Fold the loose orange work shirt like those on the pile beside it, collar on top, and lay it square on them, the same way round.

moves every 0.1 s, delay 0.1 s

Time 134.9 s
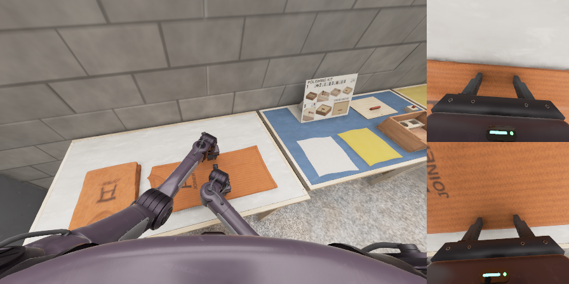C552 R504689305500600500598500522069e542624234 L492688360497599513598500522069e455612273 E500552

hold
L500501499
R500501499
L500500499
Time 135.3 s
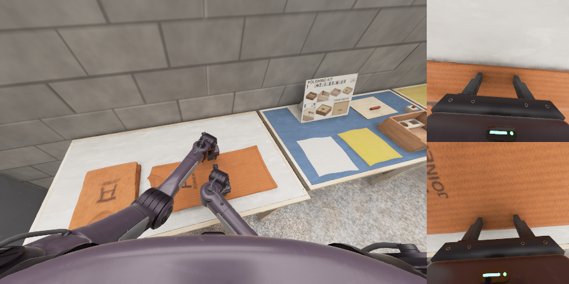C552 R504689305500600500598500522069e541623234 L492688360497599513598500522069e455612273 E500552

R500501499 L500500499
R501502499 L500501499
L500501499
hold
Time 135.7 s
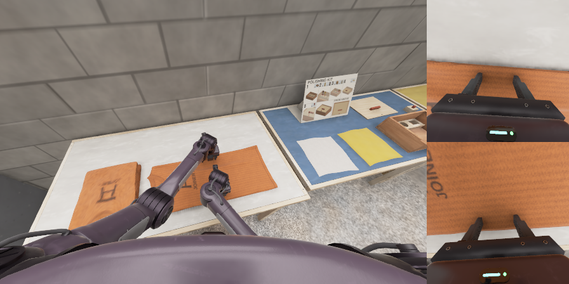C552 R504690305500600500598500522069e540623233 L492689360497599513598500522069e455611273 E500552

R500500500 L500501499
R500501500
R500502499 L500500499
L500501499
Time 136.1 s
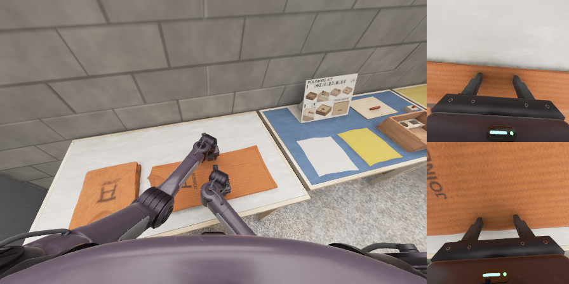C552 R504690305500600500598500522069e540623233 L492690360497599514598500522069e455611274 E500552

hold
L500501499
hold
R500502499 L500502499
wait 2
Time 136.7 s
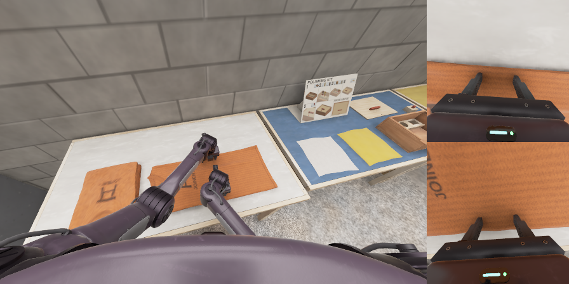C552 R504690306500600500598500522069e540623234 L492690361497599514598500522069e456611275 E500552

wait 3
R500501499
R500501499500500500490 L500502499500500500490
R500501499500500500490 L500502499500500500490
R500501499500500500490 L499502499500500500490
hold
R500502499499500500503
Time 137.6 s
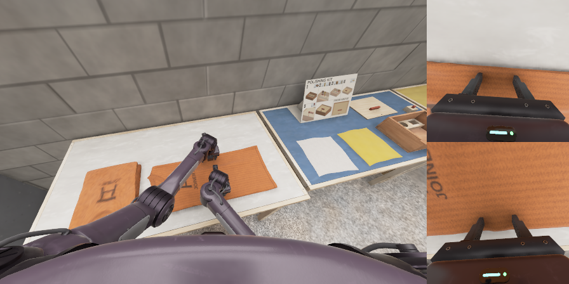C552 R504690306500600501598500522059e540623234 L492690361497599514598500522060e456611275 E500552

L500502498500500500503
R500501499500500500494 L500502498500500500494
hold
R501502499 L499503499
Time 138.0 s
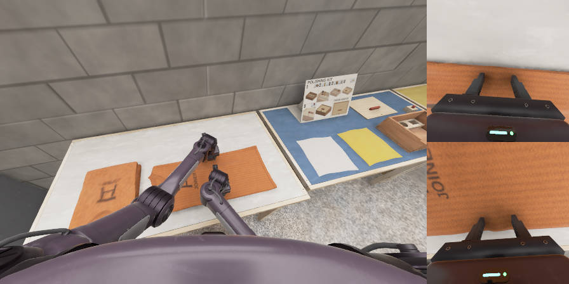C552 R504690306500600500598500522062e540623234 L492690361497599514598500522063e456611275 E500552

R501502499500500500490 L499503499500500500490
R500502499500500500490 L499502498500500500490
R500502499500500500503 L499502498500500500503
R500502499500500500494 L499503498500500500494
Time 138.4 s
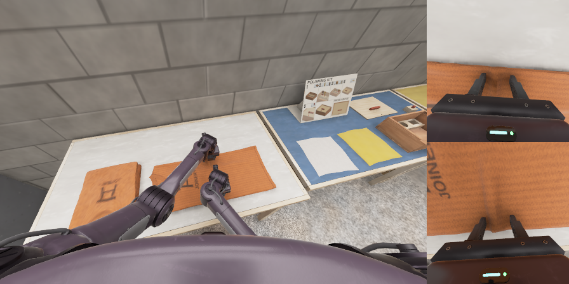C552 R504690306500600500598500521052e540623234 L492690361497599514598500522053e456611275 E500552

hold
R500502498500500500490 L499503498500500501490
R500503498500500500490
R500503498500500500490 L499504498499500500503
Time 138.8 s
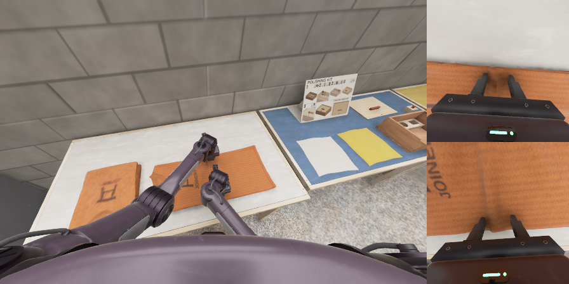C552 R505690306500600500598500521050e540623234 L492690361497599514598500522046e456611275 E500552

R499502498499500500503
R499502498499500500494 L499503498500500500494
R500503499 L499503498500500500490
L499503498500500500490
